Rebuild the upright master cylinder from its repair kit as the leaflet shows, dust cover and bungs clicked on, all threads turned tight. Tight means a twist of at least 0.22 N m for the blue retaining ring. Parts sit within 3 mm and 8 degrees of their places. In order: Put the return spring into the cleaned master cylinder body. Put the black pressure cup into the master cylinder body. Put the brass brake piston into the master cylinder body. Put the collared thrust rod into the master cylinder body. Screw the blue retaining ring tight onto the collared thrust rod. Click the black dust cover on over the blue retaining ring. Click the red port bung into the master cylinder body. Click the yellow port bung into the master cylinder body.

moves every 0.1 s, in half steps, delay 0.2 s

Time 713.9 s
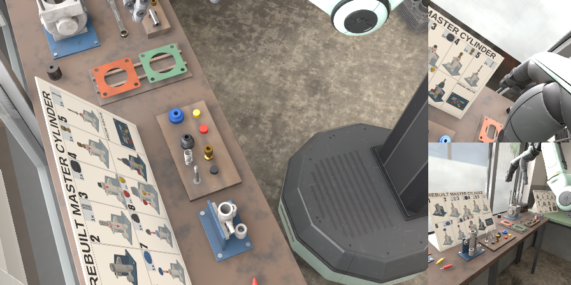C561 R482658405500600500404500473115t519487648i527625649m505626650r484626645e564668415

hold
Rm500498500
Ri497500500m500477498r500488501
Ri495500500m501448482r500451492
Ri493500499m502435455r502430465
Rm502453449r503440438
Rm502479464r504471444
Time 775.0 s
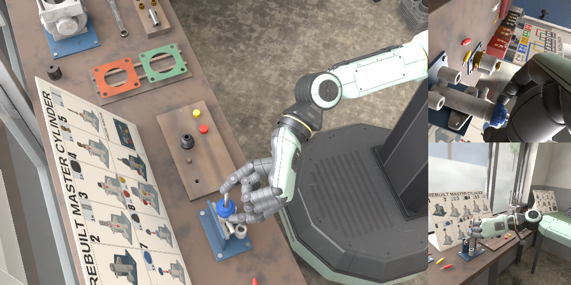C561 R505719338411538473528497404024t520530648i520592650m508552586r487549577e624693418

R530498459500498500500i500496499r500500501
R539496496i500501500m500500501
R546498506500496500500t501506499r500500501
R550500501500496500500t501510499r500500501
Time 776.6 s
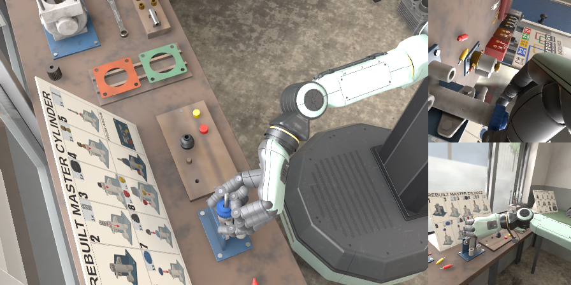C561 R503719332413537468533497406026t519523649i520582650m508552589r487548579e618694416

R532500519t502512499
R495502555t501514498
R471500552500498500500
R465500510t500499500
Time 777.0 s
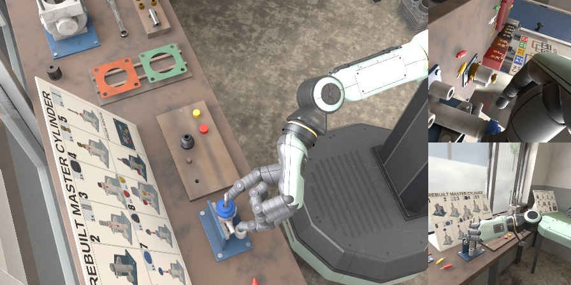C561 R511719335414537466535497407025t519525649i520584650m508552589r487548580e625693420

R471500478501498498500
R483500469i500495500
R495500477t500498501i500494500
hold
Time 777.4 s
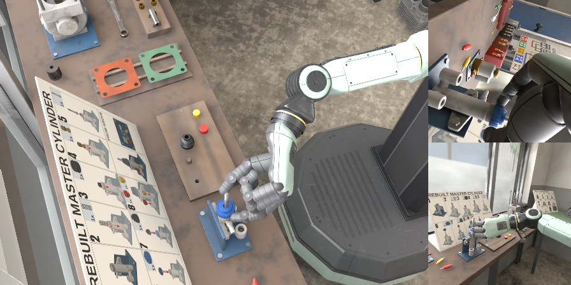C561 R506719338415538464538497408022t520530648i520589650m508552589r487548580e622693417

Ri500499500
Ri500501500
hold
R498500506
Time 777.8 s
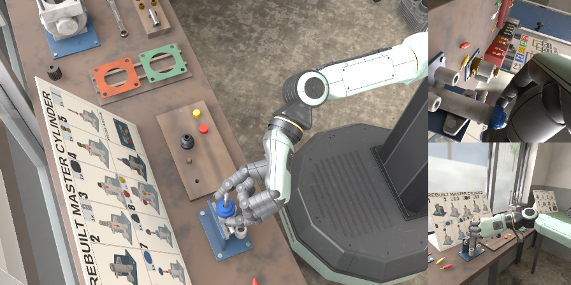C561 R506719336415538464537497407022t520528649i520583650m508552589r487548580e621694417

R495500517
R484500518499498502500
R465500510
R471500486500498500500i500493499
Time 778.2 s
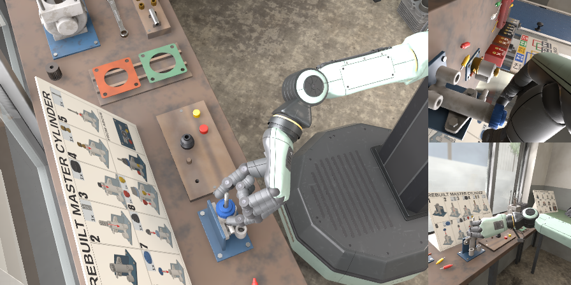C561 R505719337415538464537497407024t520527649i520588651m508552589r487548580e621693416

R501500452i501490499
R528500452500498500500
R537498491i500499500
R544498514500496500500i499501500
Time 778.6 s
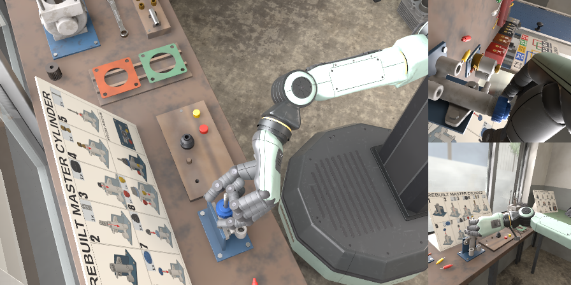C561 R502719333415538463539497408022t520527649i520584650m508552589r487548580e616694415

R551498510t500509498
R533500521500498500500t501513498i500501500
R494500553500496500500t501514498i500501500
R467500550
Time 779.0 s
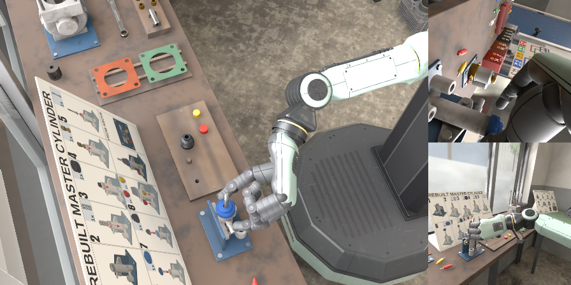C561 R510719334416537461540497409031t519518650i520584650m508552589r487548580e622693418

R462500509500498500500t500499500
R460502481t500497501
R449500484502500501500t499496501i500495500
R466500476i501491499
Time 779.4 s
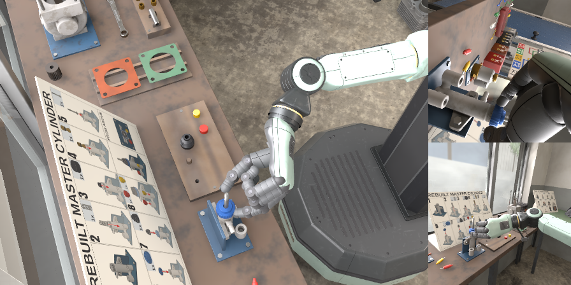C561 R507719340417538458544497410020t520531648i520589650m508552589r487548580e622693416

R501500452500500500500t500499500i501490499
R531498457500498500500
R540498494500496500500i499500500
R543500516i499502500
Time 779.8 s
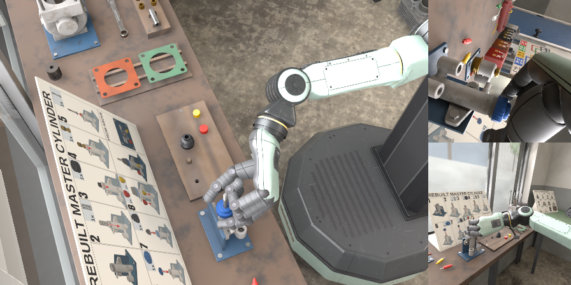C561 R501719333417538458544497410021t519528649i520584650m508552589r487548580e614694414

R549500511t501509499
R533500523500498500500t502512499
R494500553500496500500t502514498
R463500549t501507499
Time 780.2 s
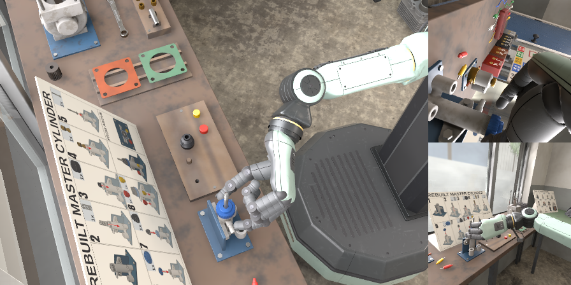C561 R510719334418538457545497411031t518519649i520584650m508552589r487548580e621693417

R460502506500498500500t500499500
R462500480500498500500t499497501i500499500
R451500482t499497501i501495500
R466500474500500500500i501492499
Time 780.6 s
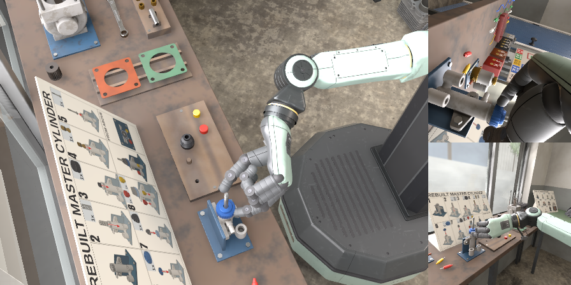C561 R507719340419538454548497412021t520531648i519589650m508552589r487548580e619694415

R503500453t500499500i501490499
R532498460500498500500
R539498496i500499500
R543498516500496500500i499502500
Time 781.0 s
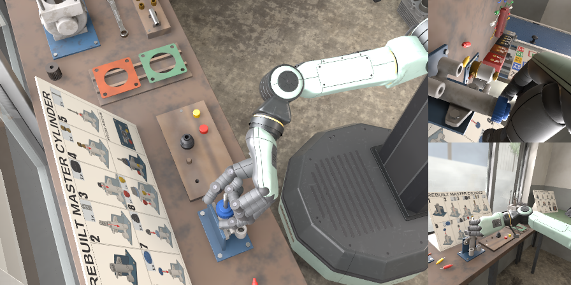C561 R502720333420538454549497413022t520528649i520584650m508552589r487548580e612694413

R548500513500496500500t500508499
R530500524t501512498
R490500551500496500500t501514498
R464500547
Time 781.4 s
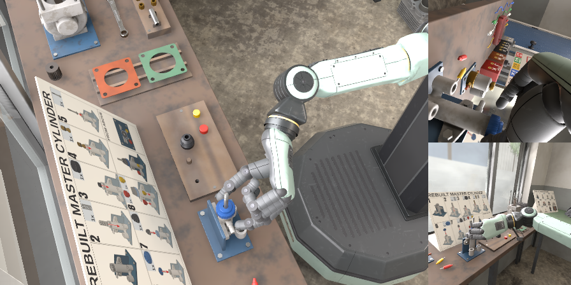C561 R510720334421538452550497414031t519518650i520584650m508552589r487548580e619694416

R460500506500498500500t500500501
R463500478t500497501i500499500
R452500478502500501500i501494500
R469500473t500498500i501492500
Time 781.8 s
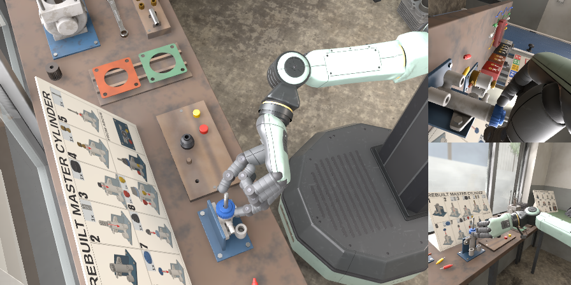C561 R507720341422538450553497415021t520531648i519590650m508552589r487548580e617694414

R506500454500500500500i501490500
R536498461500498500500
R539498498i500500499
R526500523498496499500i499502500
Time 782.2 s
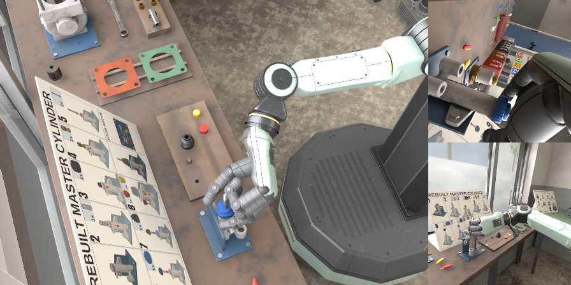C561 R502720333422538450553497416021t519528649i520584650m508552589r487548580e610694412

R504498527t501509499
R494500519500500500500t501510499
Rt501508499
Rt500503500
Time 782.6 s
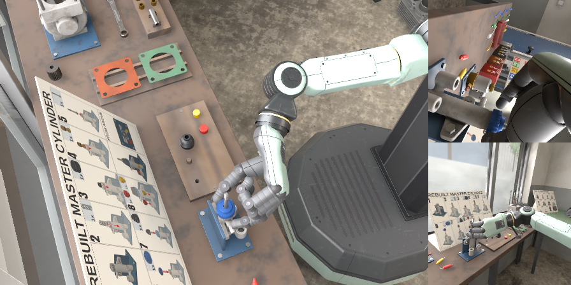C561 R506720335423538448555497417025t519524649i520584650m508552589r487548580e614694414

R500498500t500501500
hold
Rt500500499
R499500502
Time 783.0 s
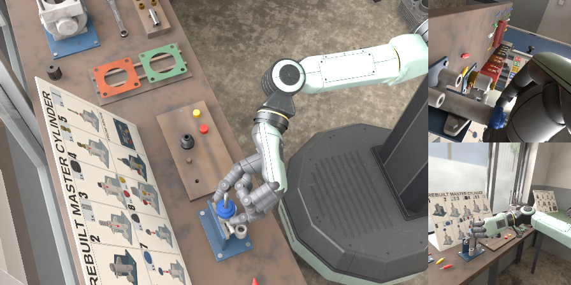C561 R506720336423538448555497416021t520529649i520585650m508552589r487548580e614694413

R494500511
R488500517t500499501
R472500508500498500500t500499501
R463500492i501495499
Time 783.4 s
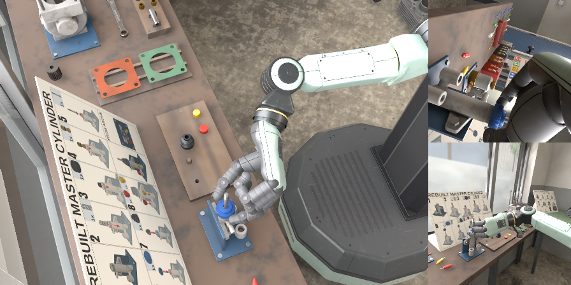C561 R505720338423538448555497416022t520529648i519587651m508552589r487548580e614694413

R488500467i501492499
R525500449500500500500i501492499
R541500477i500498500
R539498515499498502500
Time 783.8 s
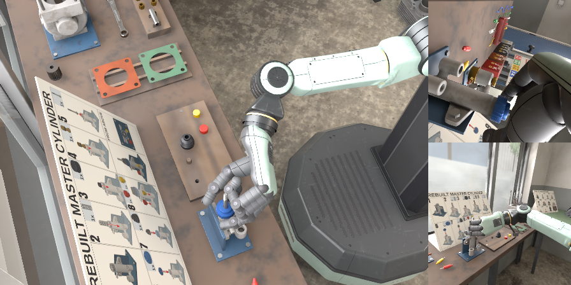C561 R502720333424538447556497417022t520528649i520584650m508552589r487548580e609694412

R544498520i500501500
R543500516500498500500t501511499
R509500538t501513498
R469500557500498500500t501513498
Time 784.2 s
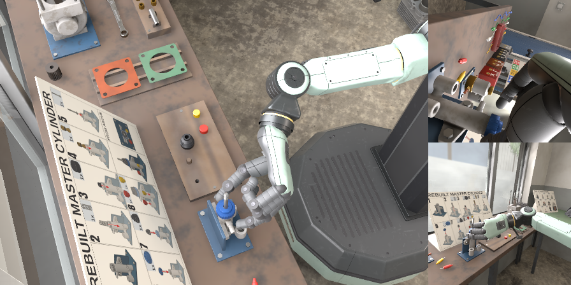C561 R510720335424537447556497417031t519519650i520584650m508552589r487548580e615694414

R459502525t500503499
R466502483501498498500t499498500
R459500472t499496501
R455500475i500494500
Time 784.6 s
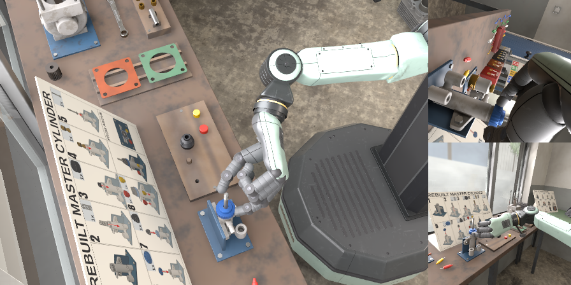C561 R506720340426538445559497419022t520531648i520590650m508552589r487548580e612694413

R487500462i500491499
R525500454500500500500i500491499
R540498479i500498500
R537500514500498500500i500501500
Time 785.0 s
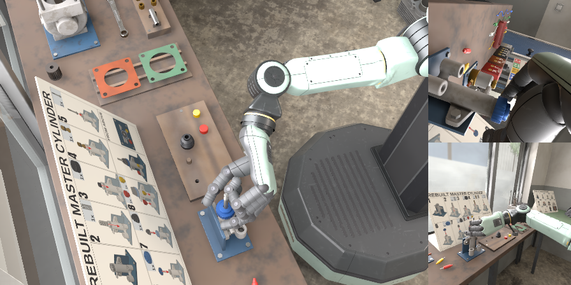C561 R502720333425538445558497419022t519527649i520584650m508552589r487548580e607694412

R543500522t502508499
R544502520t502511499
R509500538500498500500t503514498i500501500
R468500555t502513498
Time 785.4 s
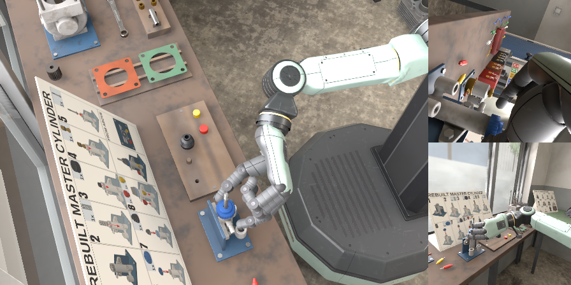C561 R510720335426538445559497419031t518518650i520584650m508552589r487548580e614694414

R454502525t500503499
R468502483500498500500t499497500
R485498468t499496501
R495500471i499496500
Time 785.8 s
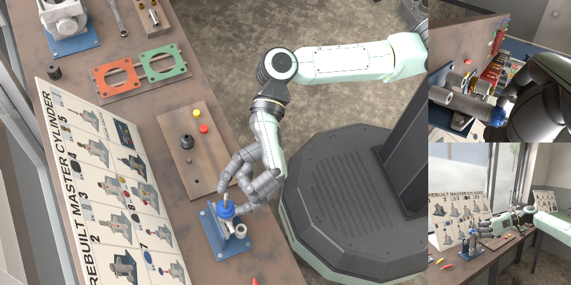C561 R507720341427538443561497421020t520532648i520588650m508552589r487548580e613694413

R501502484i500496500
hold
Ri500499500
Ri500501500
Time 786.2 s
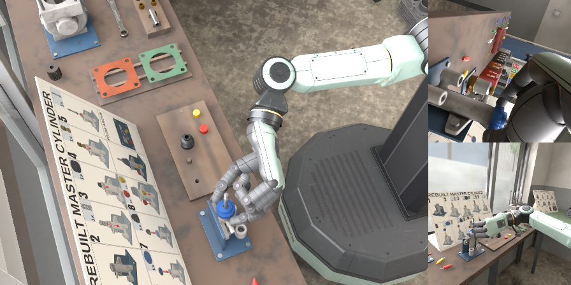C561 R505720336427537443560497420022t520528649i520584650m508552589r487548580e611694413

Ri500499500
R499498497502500501500t500504500i500495500
R499496497505500504500t500505500
R500494500t500505500i501494500
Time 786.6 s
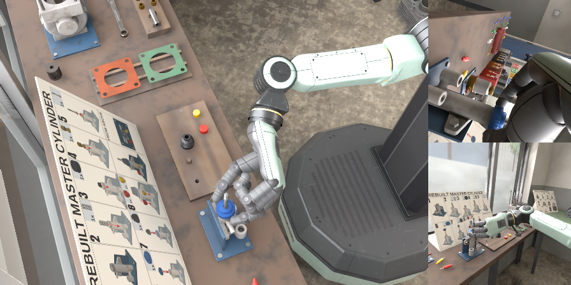C561 R505720336427538443560498420021t520528649i520583650m508552589r487548580e611694413

Rt500506498i501493498r500500499
R501500498500510500500t500516496i502484496m500500497r500500497
R502500494502526501500t502525493i504476492m500500496r500500496
R506498496502534501500t502525493i504475492
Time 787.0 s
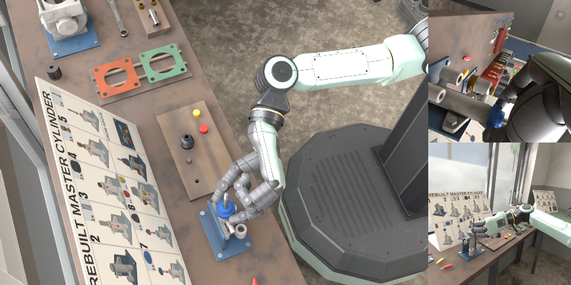C561 R505719336426538445560500420018t520530649i520582650m508552589r487548579e611694413

R506498496500536500500t503526492m500500496r500500497
R504500495499536502500m500500496r500500497
R504500495499536502500t503527492m500500496r500500497
R505500497500532500500m500500496r500501497
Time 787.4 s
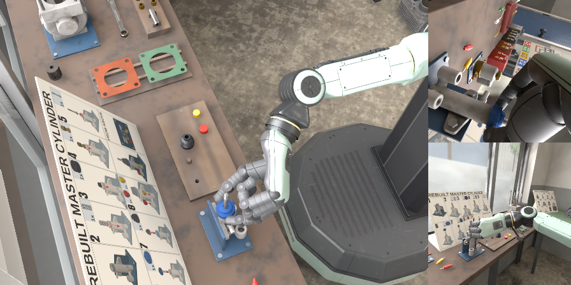C561 R505719335414538465538501407017t519530649i521579649m508553584r487548575e619694416

R503498497499526502500m500500496r500501497
R503500499499522502500
R503498499500520500500m500501497r500501497
R501500498500520500500
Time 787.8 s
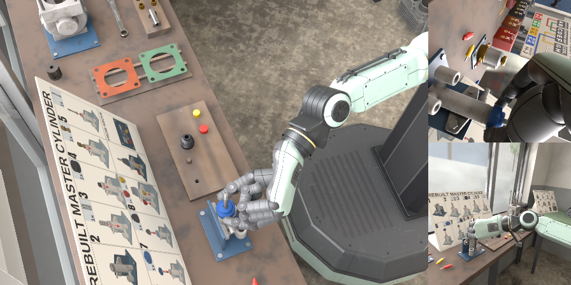C561 R506720335408538486515501401016t519531649i521579649m509553578r487549571e623693421

R501498498499518502500
R501498498500518500500m500501499r500501498
R499498497500518500500
R499500497500518500500
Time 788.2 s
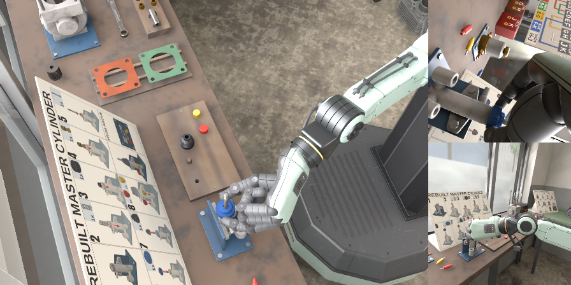C561 R506720335408538497504501400017t519531649i521579649m509554576r487550569e622693422

R499498497500520500500
R499500497500522500500
R499500497500522500500
R499498497502528501500
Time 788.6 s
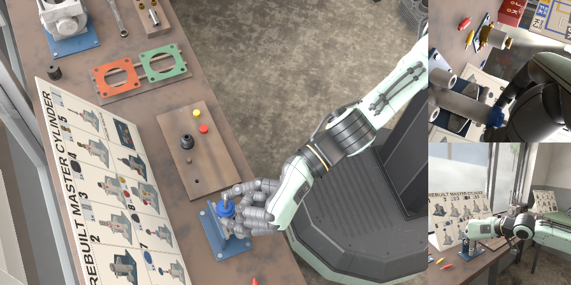C561 R506720335408538509490501400018t519530649i521579649m508554576r487551567e620693421

R497498495502534501500
R496498494500536500500
R495498496499536502500t505527492i503478494r500501500
R492498499499526502500
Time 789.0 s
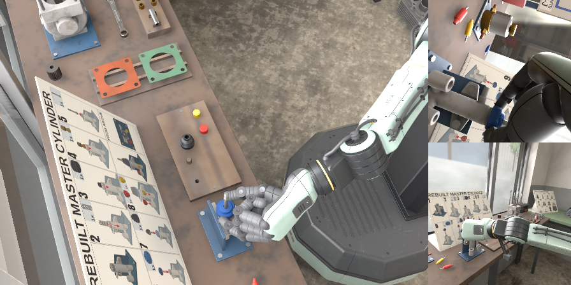C561 R506719334413538531467501406017t519530649i521579649m508554576r487551567e613694416

hold
hold
R494498504t503522494i502483495
Rt501508498i501493498
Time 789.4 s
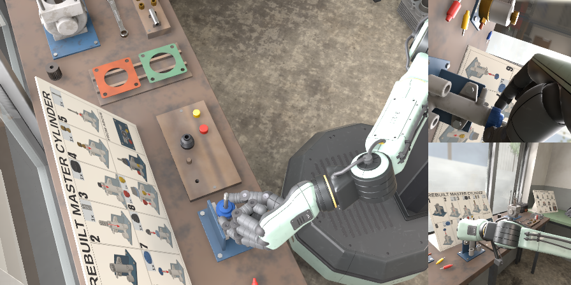C561 R506719334416538540457500410017t520530649i521578649m508554576r487552567e611694412

Rt500499500i500499500
Ri500501500
Rt500499500
Ri500500499
